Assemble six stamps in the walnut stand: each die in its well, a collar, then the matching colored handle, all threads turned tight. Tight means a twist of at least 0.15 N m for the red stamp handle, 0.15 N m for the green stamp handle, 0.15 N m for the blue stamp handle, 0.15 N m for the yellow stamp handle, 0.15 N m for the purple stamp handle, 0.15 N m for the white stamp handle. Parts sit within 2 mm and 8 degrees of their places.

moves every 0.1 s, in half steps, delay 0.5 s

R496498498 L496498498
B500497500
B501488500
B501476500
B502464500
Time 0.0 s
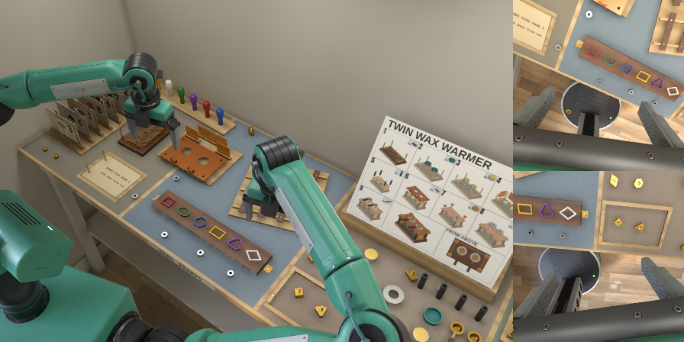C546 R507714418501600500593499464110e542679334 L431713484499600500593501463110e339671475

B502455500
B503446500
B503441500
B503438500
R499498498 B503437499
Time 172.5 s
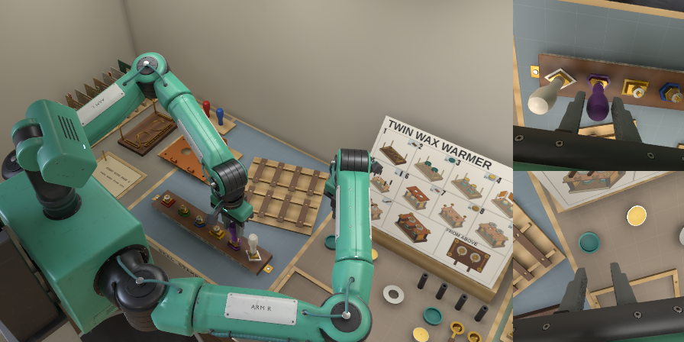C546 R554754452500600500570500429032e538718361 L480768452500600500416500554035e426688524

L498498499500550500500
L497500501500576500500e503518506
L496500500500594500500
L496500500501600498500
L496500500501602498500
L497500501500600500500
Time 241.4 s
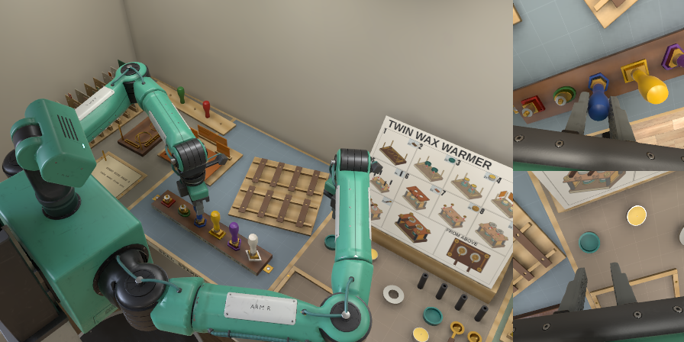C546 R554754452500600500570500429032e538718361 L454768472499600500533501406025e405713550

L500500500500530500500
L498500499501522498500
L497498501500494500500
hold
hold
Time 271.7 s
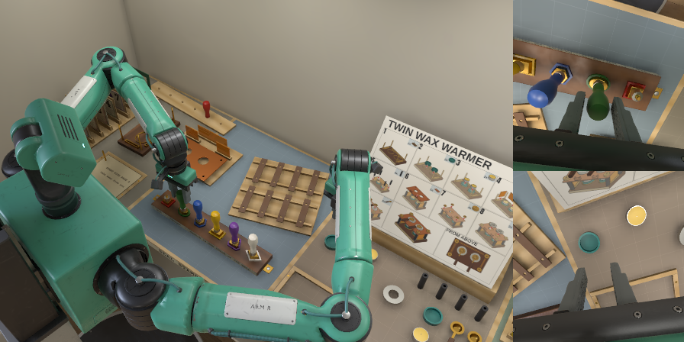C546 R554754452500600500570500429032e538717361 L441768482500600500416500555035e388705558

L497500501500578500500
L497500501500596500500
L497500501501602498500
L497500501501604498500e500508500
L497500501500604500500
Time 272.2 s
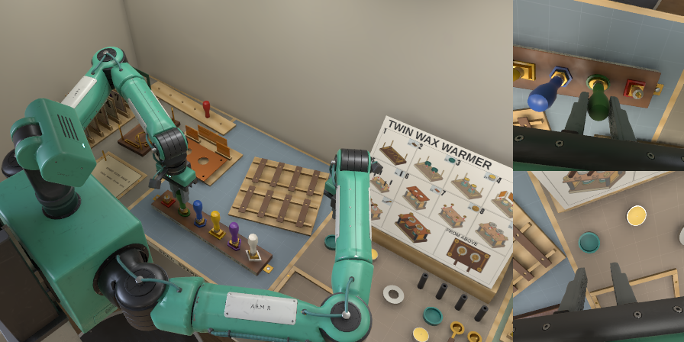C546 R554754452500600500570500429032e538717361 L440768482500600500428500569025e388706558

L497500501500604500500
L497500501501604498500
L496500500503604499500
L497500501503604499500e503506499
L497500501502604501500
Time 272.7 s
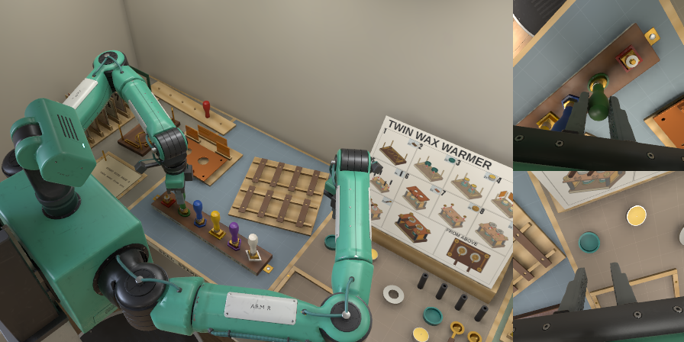C546 R554754452500600500570500429032e538717361 L441768482500600500516500599025e388709559

L497500501502604501500
L497500501502604501500
L496500503502604501500e499506502
L496500503501604498500
L497500501503600499500
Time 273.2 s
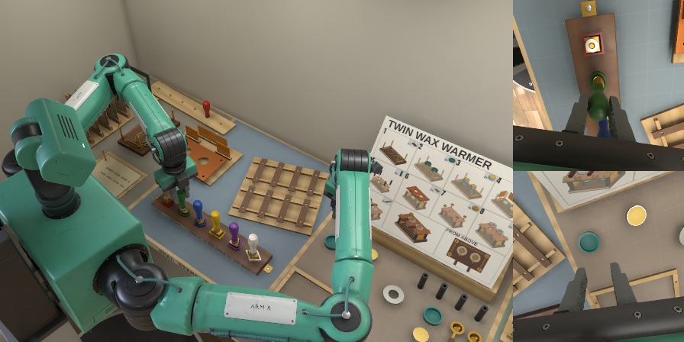C546 R554754452500600500570500429032e538717361 L441768482500600500591500541025e388712559

L497500501503592499500
L497500501502566501500
L497500501502542501500
L497500501502532501500
L496500503500530500500
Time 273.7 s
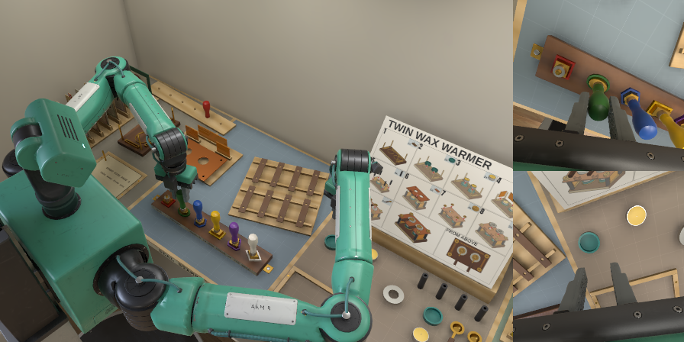C546 R554754452500600500570500429032e538717361 L441768482500600500585500447025e388714559

L496500503501528498500e498498499
L497500501503528499500
L497500501502530501500
L497500501502530501500
L496500503501530498500
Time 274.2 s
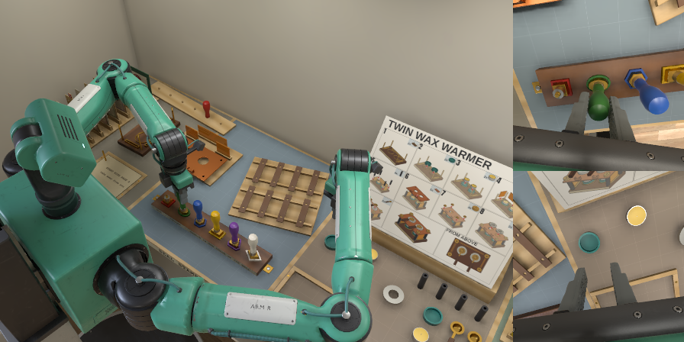C546 R554754452500600500570500429032e538717361 L441768482500600499550499413025e388716559

L496500503501528498500
L497500501502528501500
L497500501502530501500
L497500501503530499500
L497500501503530499500
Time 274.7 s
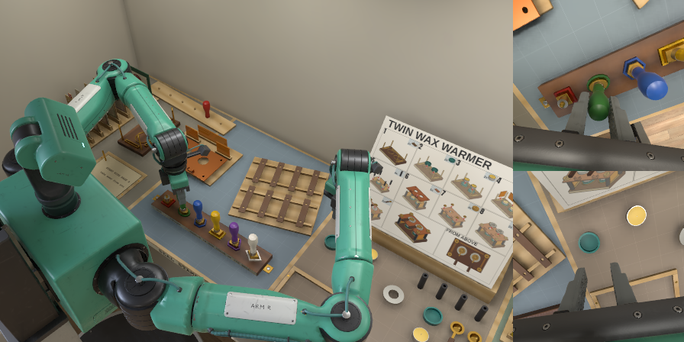C546 R554754452500600500570500429032e538717361 L441768482500600499526499403025e388716559

L497500501503530499500
L497500501500528500500
L497500501500522500500
L497498501500498500500
hold
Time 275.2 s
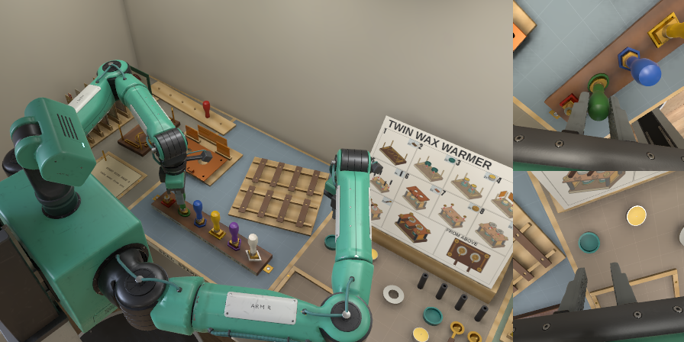C546 R554754452500600500570500429032e538717361 L441768482500600500498500400025e389717559

hold
hold
hold
L496498498500500500513
hold
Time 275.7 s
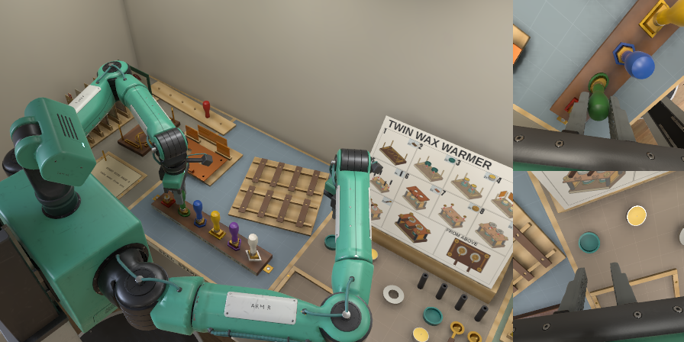C546 R554754452500600500570500429032e538717361 L441768482500600499489499401025e389717559

L497498501
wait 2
L498480499
L497454501
L500446527501494498500
L502456562500484500506
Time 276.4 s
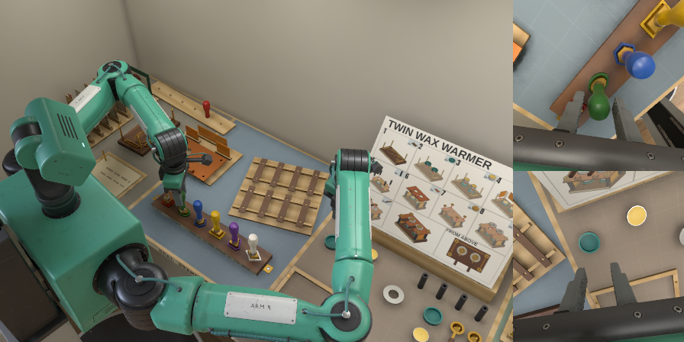C546 R554754452500600500570500429032e538717361 L440768482500600499489499401038e389717559

L504472588500474500500
L505486602500466500500
L505496602500464500500
L504498599500464500500e437502512
L505498595503464499500e445498510
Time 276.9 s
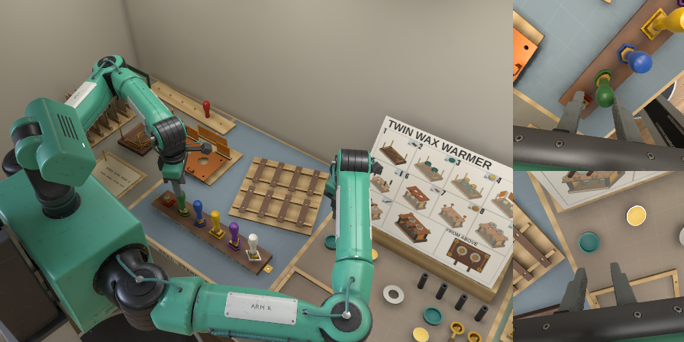C546 R554754451500600500570500429032e538717361 L441757491500600499497499400044e383712561

L505498590503464499500
L506498589500464500500
L506500589500464500500
L504500588502464501500
L503498585503464499500
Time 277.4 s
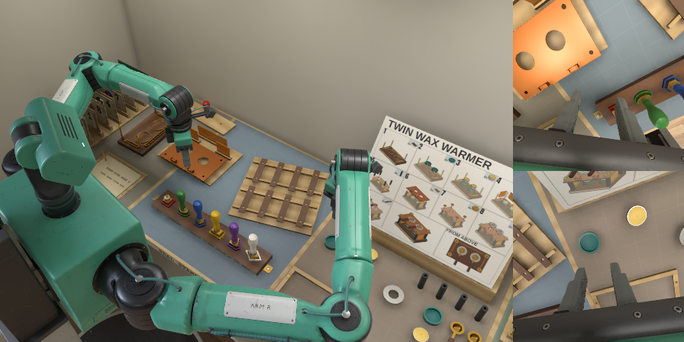C546 R554754452500600500570500429032e538717361 L443756516500600499528499404044e365713565

L506498584501464498500
L506498584500464500500
L505498586500466500500
L506498589501464498500e496494500
L506498589503464499500
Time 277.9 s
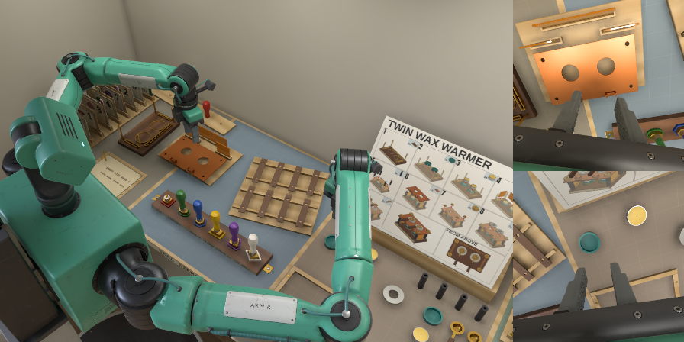C546 R554754452500600500570500429032e538717361 L445756540500600500559500419044e357714566

L505496590502464501500
L506502589500466500500
L506506584501470498500
L505510577503474499500
L504514565502476501500
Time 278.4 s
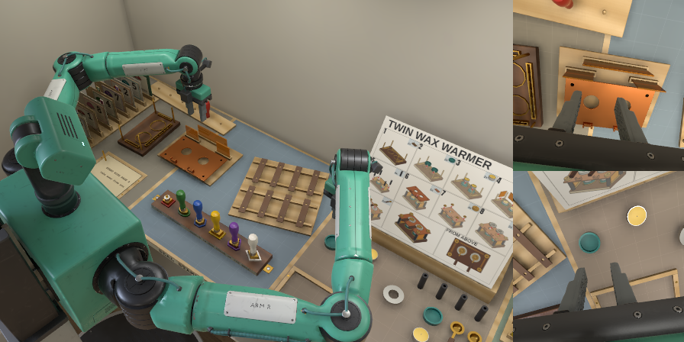C546 R553754452500600500570500429032e538717361 L448756568500600500585500447044e355713566

L503518554500480500500
L501524541501484498500
L500526527503488499500
L500526513502490501500
L500516504500494500500
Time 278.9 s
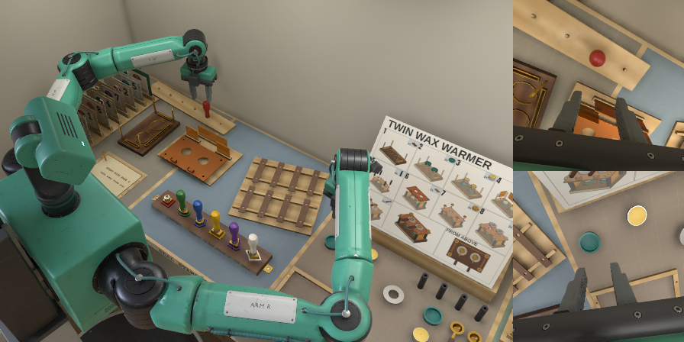C546 R553754452500600500570500429032e538717361 L450759588499600500595500470044e359714566

hold
L498498499
hold
hold
hold
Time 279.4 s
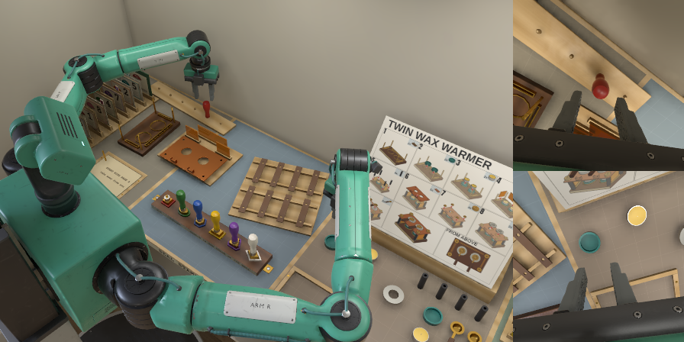C546 R553754452500600500570500429032e538717361 L450766595499600500598501481044e362717566

hold
L499498497
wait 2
L500522500
L502546501
L500550500
L498536499
L496518498
hold
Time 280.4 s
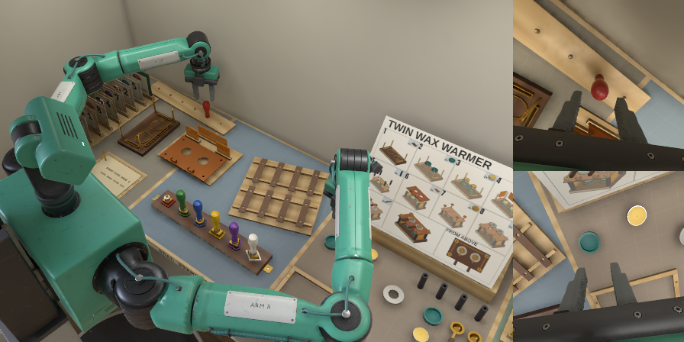C546 R553754452500600500570500429032e538717361 L451768595500600500598500481044e362718566

hold
L498498499501500498471
hold
hold
hold
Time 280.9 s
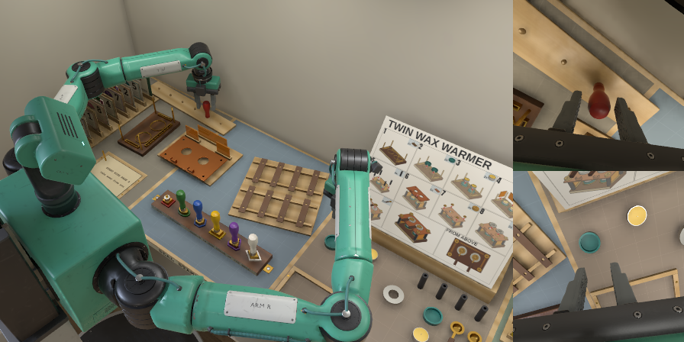C546 R553754452500600500570500429032e538717361 L451776595500600500598500480044e362721566

L499494497
L499470497500496500500
L498442490500492500500
L493424467500482500500
L485420442500472500500
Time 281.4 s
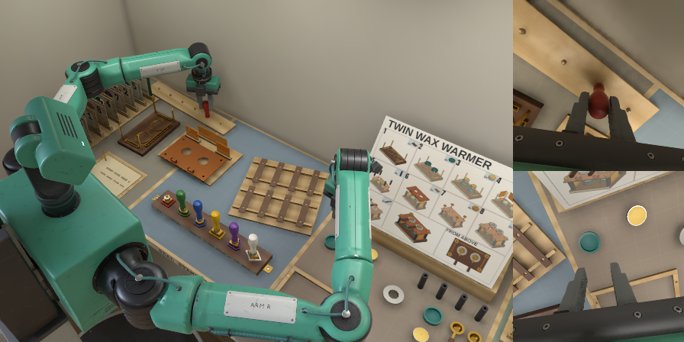C546 R553754452500600500570500429032e538717361 L451776595500600500598500480025e361722566

L479438419499466502500
L477462407497464501500e475482500
L477482402498464499500
L477492402498462499500
L479498403497462501500
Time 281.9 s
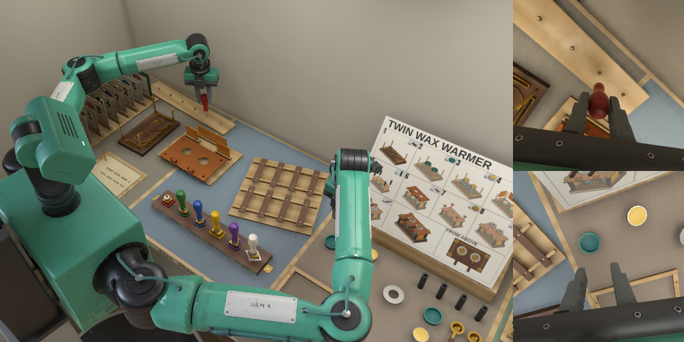C546 R553754452500600500570500429032e538717361 L449759586500600501600500497025e358716566

L479500406497464501500
L479500406497464501500
L480500408497462501500
L479500410498462499500e503494499
L480500408498464499500e510490498
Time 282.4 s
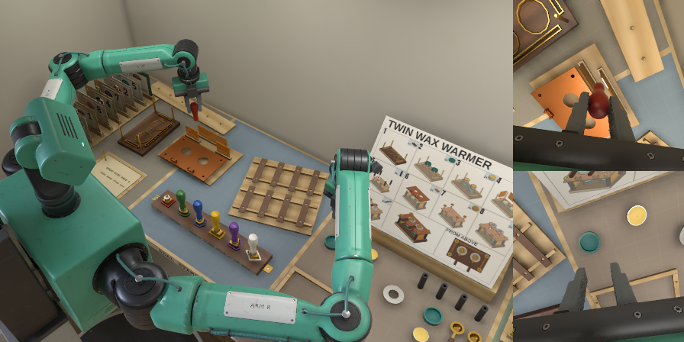C546 R553754452500600500570500429032e538717361 L443756562500600501596500529025e351713566

L478498407500464500500
L478500407499462502500
L478500407497462501500
L479500403498464499500
L478502400498464499500
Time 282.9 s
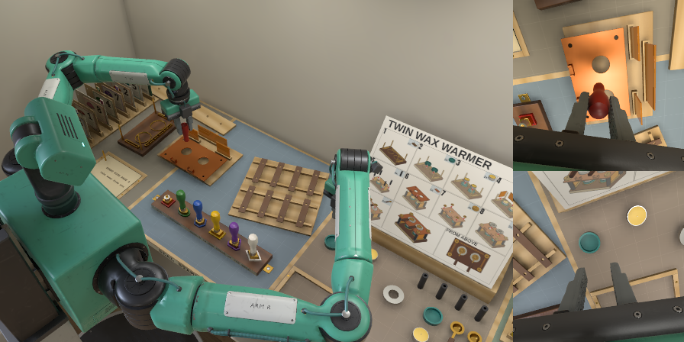C546 R553754452500600500570500429032e538717361 L438756537500600500580500560025e350712566

L476506399497464501500e548484494
L478514405499466502500
L480524413500470500500
L486530441498478499500
L491530470498484499500
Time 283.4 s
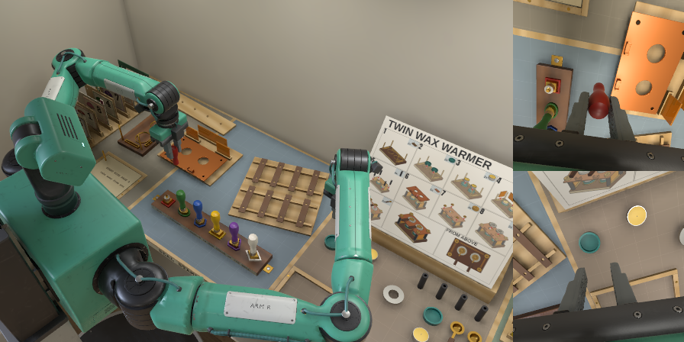C546 R553754452500600500570500429032e538717361 L432756511500600500554500584025e357710566

L494520490
hold
hold
L498498499
hold
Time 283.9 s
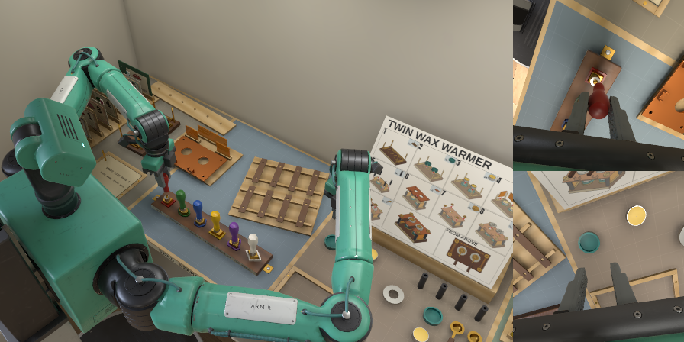C546 R554754452500600500570500429032e538717361 L427763492500600500531500595025e369710564

L498502499
L498504499
L498506499
L498508499
L498508499
L498506499
L497504501
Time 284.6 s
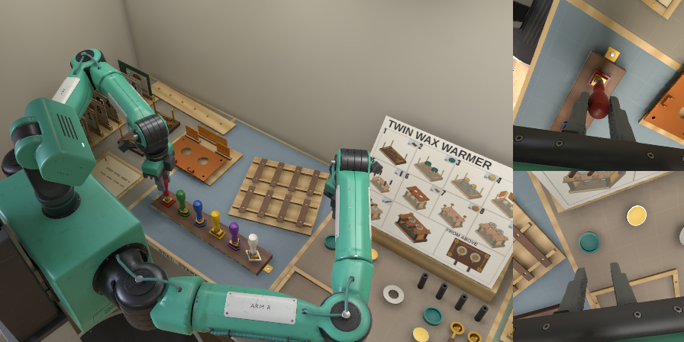C546 R554754452500600500570500429032e538717361 L427765492500600500531500595025e370710564

hold
hold
L496502500500524500500
L496502498502552501500
L496502498502576501500e504504500
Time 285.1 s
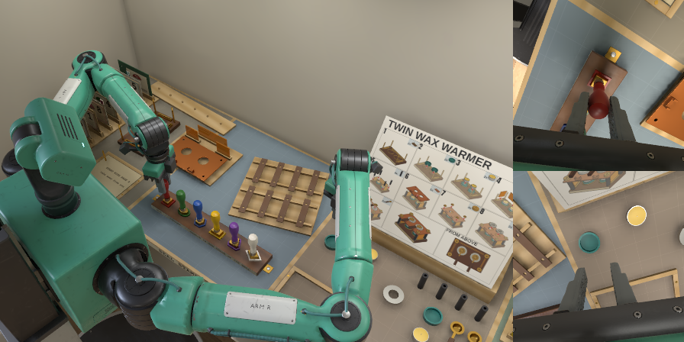C546 R554754452500600500570500429032e538717361 L428766491500600500531500595025e370712564

L496502500500594500500
L496502500500604500500
L496502500502606501500
L497502501502604501500e502508501
L497502501500604500500
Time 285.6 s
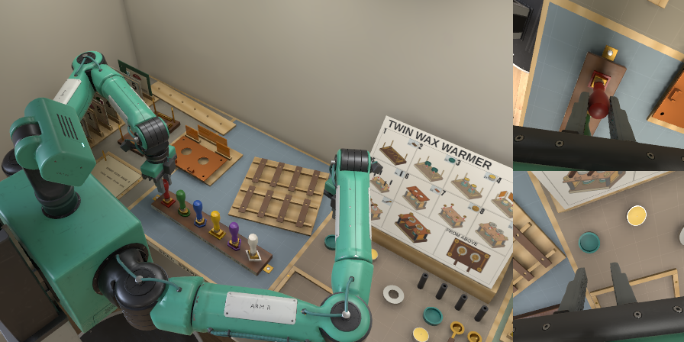C546 R554754452500600500570500429032e538717361 L428766491500600500554500584025e370712564

L497502501501606498500
L497502501501606498500e497510501
L497502501501604498500
L497502501501604498500
L497502501501606498500e495506502
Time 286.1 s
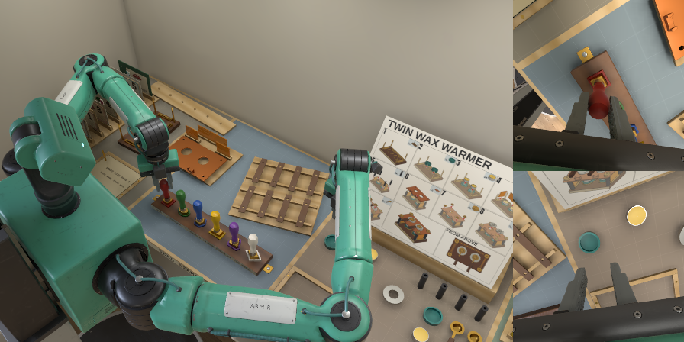C546 R554754452500600500570500429032e538717361 L427766491499600500600501503025e370715564

L500502500501606498500
L500502500501606498500
L500502500500606500500
L498502499500604500500
L498502499501600498500e498504499
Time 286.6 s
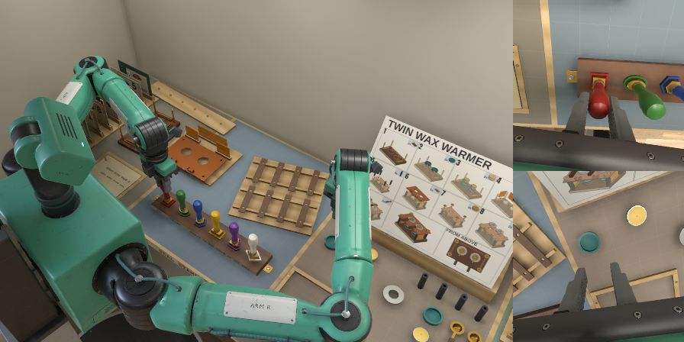C546 R554754452500600500570500429032e538717361 L427767492500600500557500418025e370717564

L498502499501582498500
L498502499500560500510
L498502499498536499500
L498502499498510499500
L498498499500478500500
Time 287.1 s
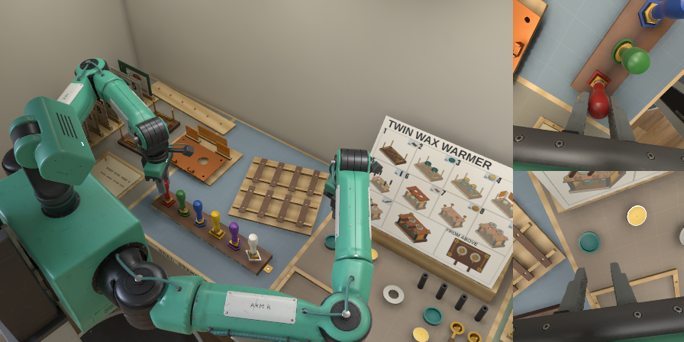C546 R554754452500600500570500429032e538717361 L427767492500600500463500407025e370718564

L498498499500450500500
L498498499500422500500
L498498499500400500500e500492500
L498498499500394500500
L497500501498392499500
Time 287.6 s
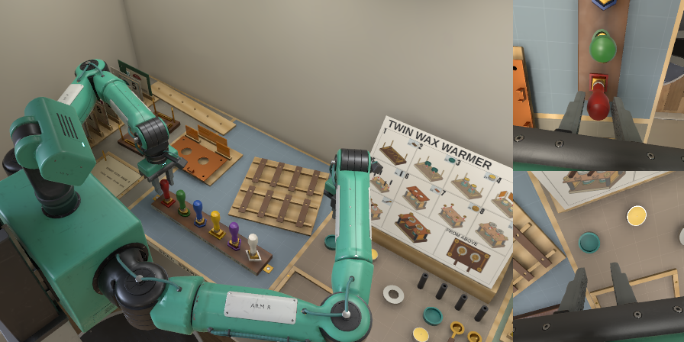C546 R554754452500600500570500429032e538717361 L427767492500600500433500425035e370719564

L497500501498392499500e496492498
L496498500500392500500
L498498499500392500500
L498500499500390500500
L498500499500392500500e500490500
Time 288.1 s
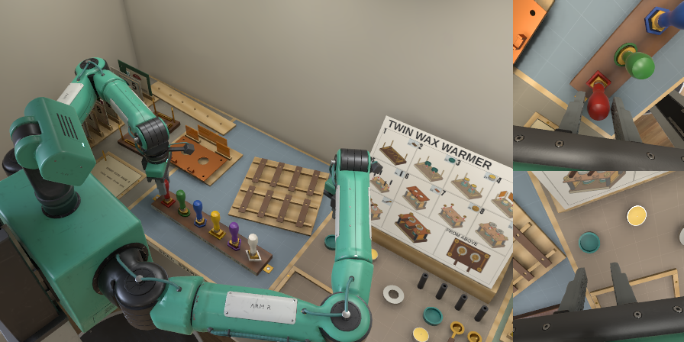C546 R554754452500600500570500429032e538717361 L427767492500600500521500402035e370718564

L498498499498392499500
L498498499498392499500
L496498500500392500500
L496498498500392500500e500492500
L498498499500392500500
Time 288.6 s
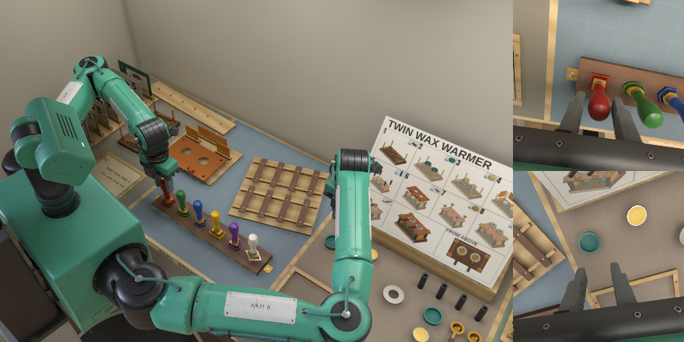C546 R554754452500600500570500429032e538717361 L427767492499600500591501460035e370715564

L498500499500392500500e496492503
L498500499498392499500
L498498499498392499500
L497498501500392500500e498488499
L497498501500390500500
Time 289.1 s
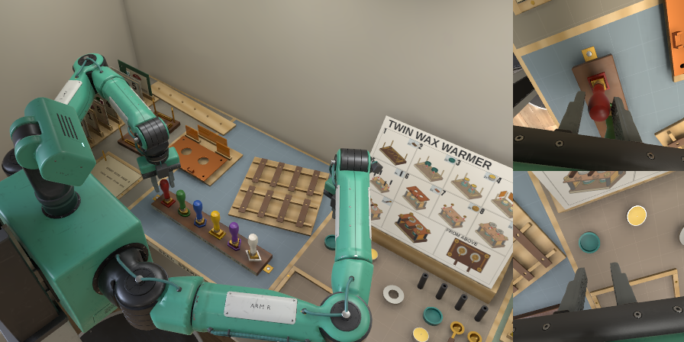C546 R554754452500600500570500429032e538717361 L427767492500600500581500558035e370713564

L498498499500392500500
L496500498500392500500
L498500499500392500500e501490498
L498498499498392499500
L498498499498392499500
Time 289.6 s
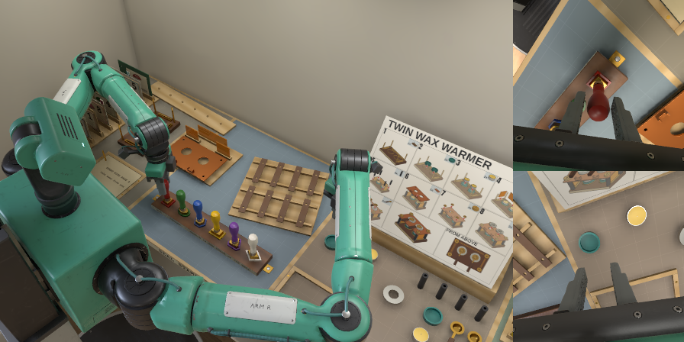C546 R554754452500600500570500429032e538717361 L427767492500600500480500598035e369711564

L497498501500392500500e498488499
L498500499500394500500
L498498499500414500500
L498498499500438500500
L498500499500468500500
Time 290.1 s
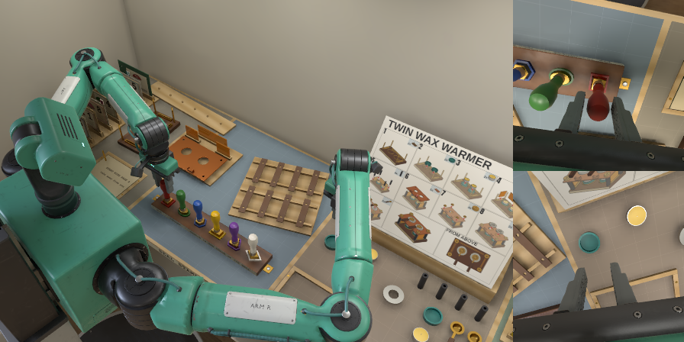C546 R554754452500600500570500429032e538717361 L427767492500600499406500534035e369709564

L496500498500490500500
hold
L497498501
L497498501500506500480
L498498499500526500500
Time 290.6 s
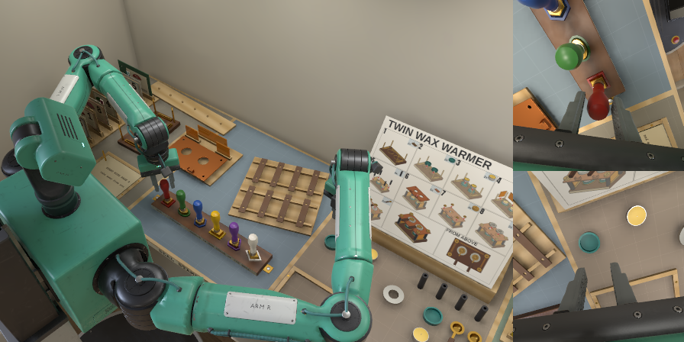C546 R554754452500600500570500429032e538717361 L427767492500600500406500467035e369707564

L498500499500550500500
L498500499500578500500e499506502
L498500499500600500500
L498500499500606500500
L496500498500608500500e499508502
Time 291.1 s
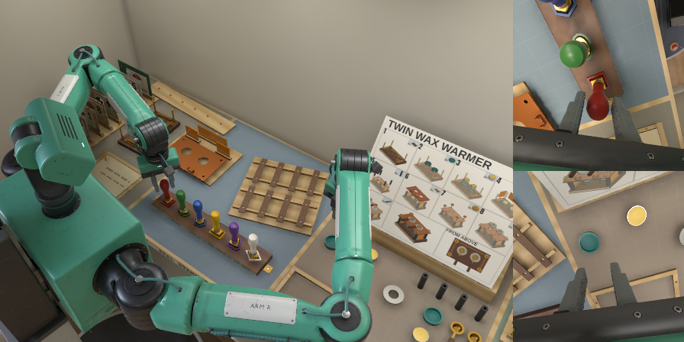C546 R554754452500600500570500429032e538717361 L427767492500600500404500473026e369707564

L496500498501608498500
L496500498500610500500
L498500499500608500500
L497500501500608500500e497508501
L496500500500608500500
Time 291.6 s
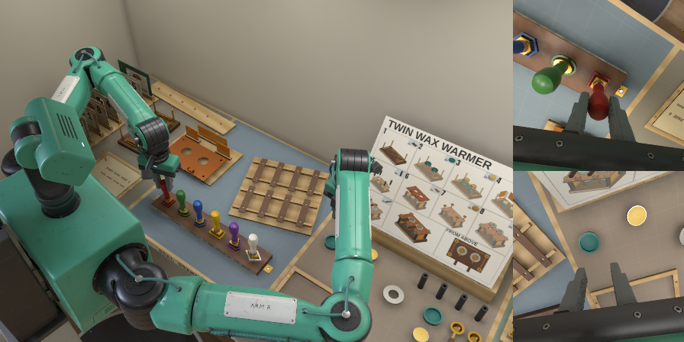C546 R554754452500600500570500429032e538717361 L427767492499600500413499550025e369709564

L496500500500608500500
L496500498500608500500
L498500499502610501500e501508503
L498500499502610501500
L497500501500608500500
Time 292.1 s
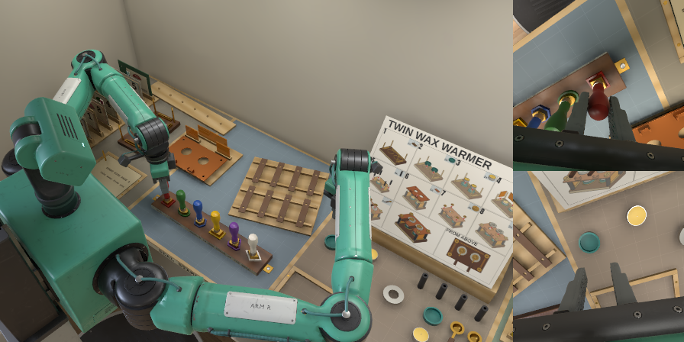C546 R554754452500600500570500429032e538717361 L427767492500600500500500600025e369711564

L497500501500608500500
L496500500502608501500e503506499
L497500501502608501500
L497500501502608501500
L497500501502606501500e503506499
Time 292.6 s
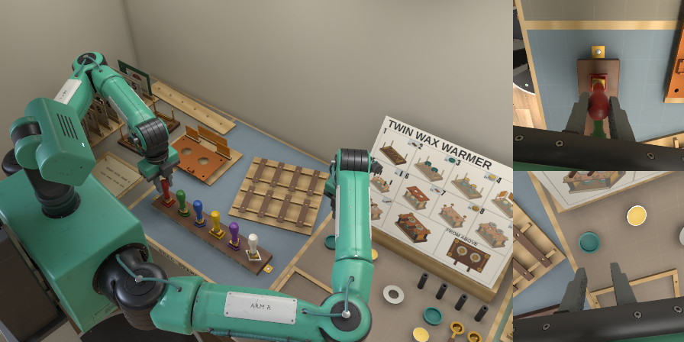C546 R554754452500600500570500429032e538717361 L427767492500600500586500551025e370714564

L497500501502608501500
L497500501502610501500
L497500501501608498500e498504499
L497500501501608498500
L497500501503608499500
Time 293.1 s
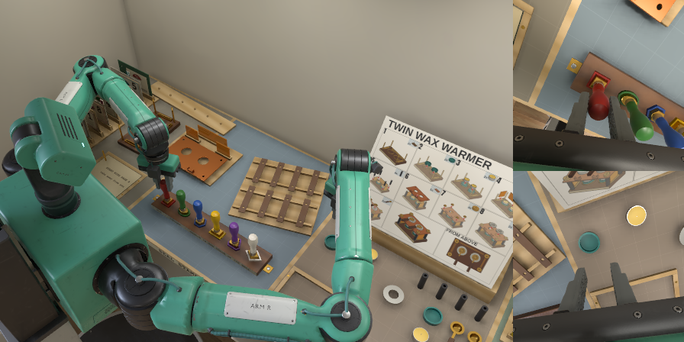C546 R554754452500600500570500429032e538717361 L427767492500600500588500453025e370716564

L498500499503608499500
L498500499502604501500e505504498
L498500499500586500500
L497500501501562498510
L497500501501534498500
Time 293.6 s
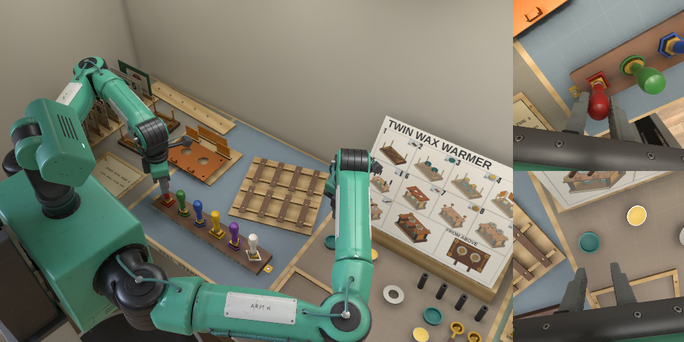C546 R553754452500600500570500429032e538717361 L427767492500600499504499400025e370718565

L498500499500510500500
L498498499500478500500
L498498499500448500500
L496498498500420500500e496490503
L496498498500400500500
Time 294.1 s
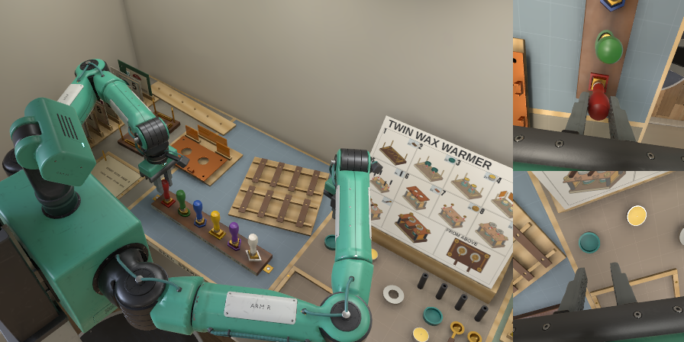C546 R554754452500600500570500429032e538717361 L427767492500600500431500428035e370720565

L498498499498394499500
L497500501498392499500
L497500501500392500500
L498498499500392500500e499490502
L498498499500390500500
